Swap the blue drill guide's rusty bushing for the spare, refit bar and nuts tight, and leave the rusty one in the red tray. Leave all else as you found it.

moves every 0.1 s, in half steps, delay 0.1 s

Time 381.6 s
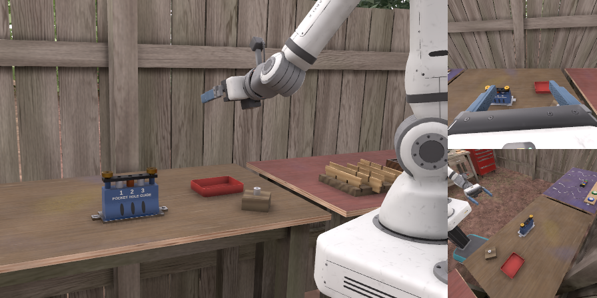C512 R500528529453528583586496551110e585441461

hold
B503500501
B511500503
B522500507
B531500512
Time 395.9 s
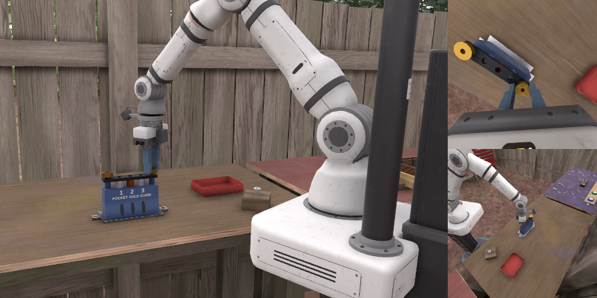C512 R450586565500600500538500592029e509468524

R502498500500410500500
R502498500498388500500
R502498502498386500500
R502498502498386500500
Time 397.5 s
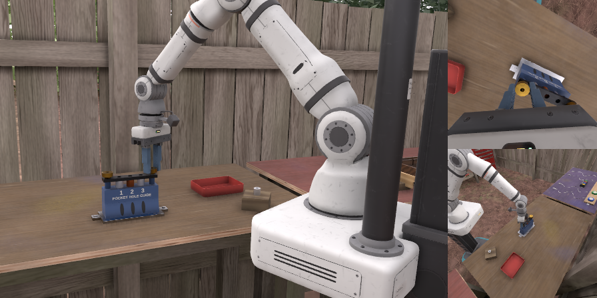C512 R450586565501600500462500408029e509468524

R498498502498384502500
R498498502498384502500
R498498500498384502500
R498498500498384502500
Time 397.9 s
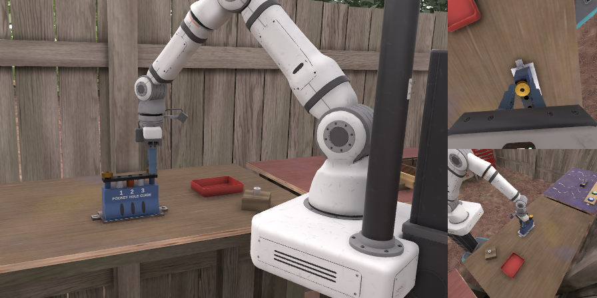C512 R450586565501600500543500410029e509468524

R498498500498384502500
R498498500498386500500
R498498500498386500500
R498498500498386500500
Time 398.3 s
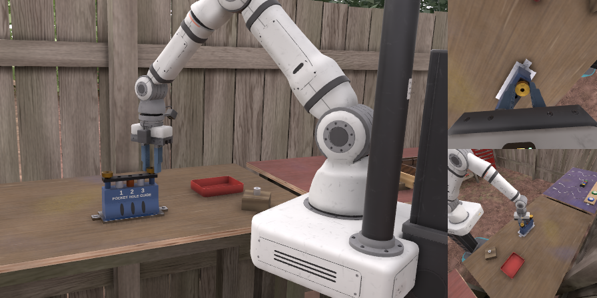C512 R450586565500600500596500472029e509468524

R500498500498386500500
R500498500500386500500
R500498500500394502510
R500498500500432502508
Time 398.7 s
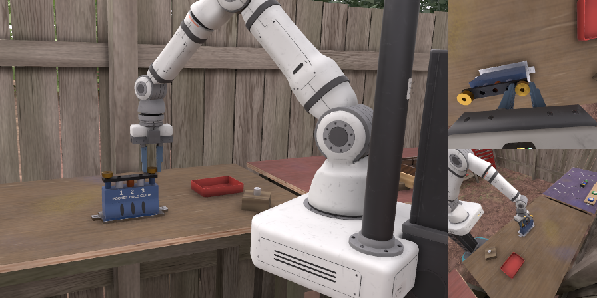C512 R450586565500600500585500552029e509468524

R500498500500474500500
hold
hold
hold
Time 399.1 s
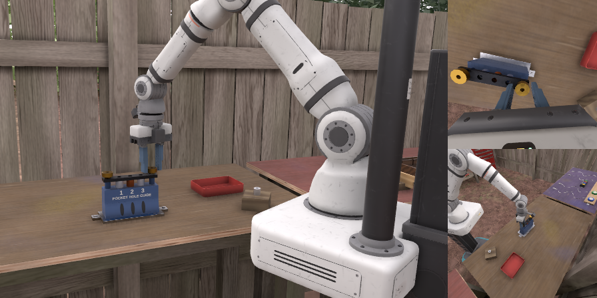C512 R450586565500600500573500569037e509468524

R502500500500546500500
R502500500500592500500
R500500500500612500500
R500498500500614500500
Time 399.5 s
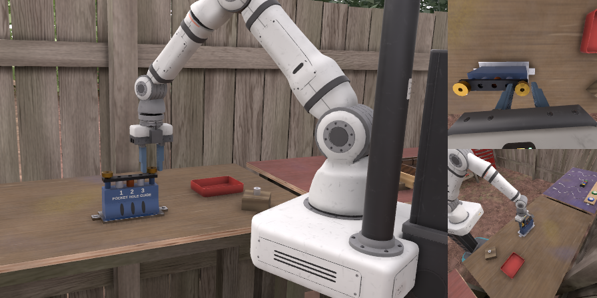C512 R450586565500600500595500532037e509468524

R500500500500614498500
R500500500500614498500
R500500498502614498500
R500498498502614500500
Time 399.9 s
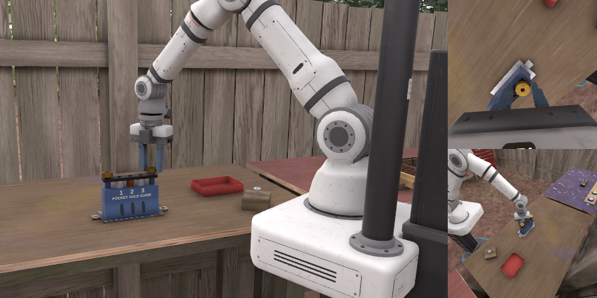C512 R450586565500600500587500451037e509468524

R500498500500614500500
R500500502500614500500
R500500500500614498500
R500500498500614498500
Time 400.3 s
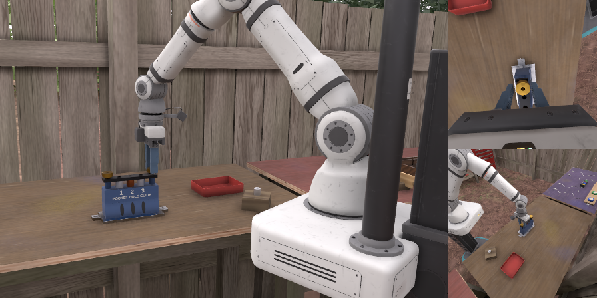C512 R450586565500600500522500402037e509468524

R500500500500614500500
R502500500502614500500
R502498500502614498500
R500498500500614498500
